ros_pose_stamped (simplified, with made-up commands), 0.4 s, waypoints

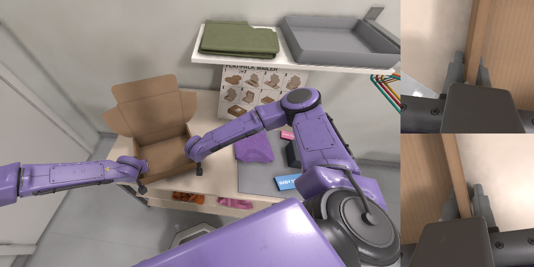R 476 -132 809, 44 -9 -89, -5 -100 8, 19. L 482 130 809, 44 0 -90, -1 -100 -1, 13. Base. Head -20 54. Camera 114 -25 1472, 56 -20 -81, -34 -94 0
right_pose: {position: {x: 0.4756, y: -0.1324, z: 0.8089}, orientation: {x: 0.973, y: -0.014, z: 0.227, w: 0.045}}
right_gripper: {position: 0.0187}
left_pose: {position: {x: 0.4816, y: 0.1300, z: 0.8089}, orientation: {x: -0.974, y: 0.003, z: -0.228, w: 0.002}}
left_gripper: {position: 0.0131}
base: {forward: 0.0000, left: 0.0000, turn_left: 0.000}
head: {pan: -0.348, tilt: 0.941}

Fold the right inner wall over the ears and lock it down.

right_pose: {position: {x: 0.4777, y: -0.1324, z: 0.7930}, orientation: {x: 0.972, y: -0.014, z: 0.231, w: 0.047}}
right_gripper: {position: 0.0170}
left_pose: {position: {x: 0.4821, y: 0.1299, z: 0.8003}, orientation: {x: -0.972, y: 0.005, z: -0.234, w: -0.001}}
left_gripper: {position: 0.0003}
head: {pan: -0.350, tilt: 0.940}
